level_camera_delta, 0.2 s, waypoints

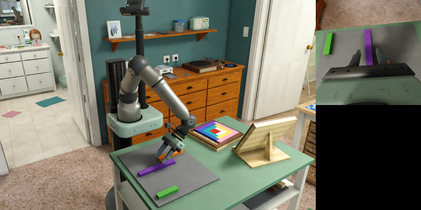R 3 719 1025, -62 69 -37, -52 0 86, 46. Base. Camera 783, -1 40 92, 100 2 0

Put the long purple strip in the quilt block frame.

R493511496 B500500500
